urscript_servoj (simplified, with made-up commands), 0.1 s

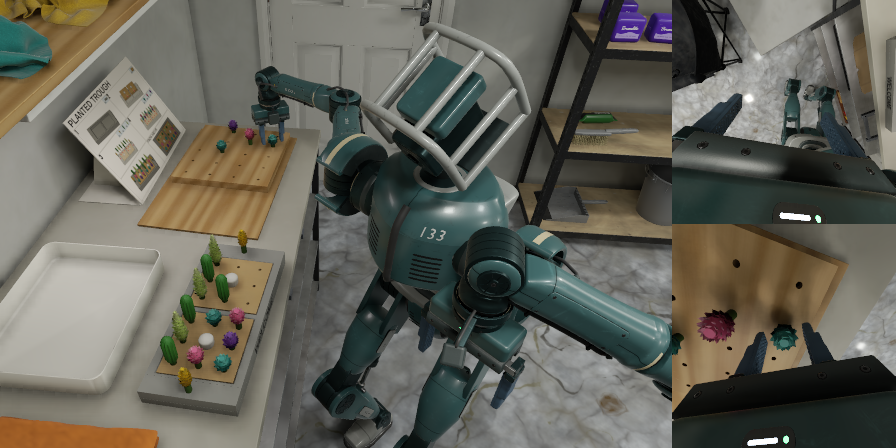R joints 94 139 -94 58 -92 88 -149, -145 -747 61, 0 0 -100, -92 38 0, 50. L joints 138 59 -95 111 -52 114 -120, 320 260 352, 0 0 -100, 0 -100 0, 110. Torso joints 363. Base. Camera 727 416 960, -54 -53 -66, -71 70 2
right: servoj([1.6333, 2.4271, -1.6323, 1.0069, -1.6031, 1.5284, -2.5935])
right: rq_move(139)
left: servoj([2.4128, 1.0298, -1.6568, 1.9430, -0.9014, 1.9820, -2.1025])
left: rq_move(0)
set_torso([0.363])
set_base([0.000, 0.000, 0.0000])

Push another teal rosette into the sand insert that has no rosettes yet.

right: rq_move(232)
set_base([0.000, 0.000, -0.0001])
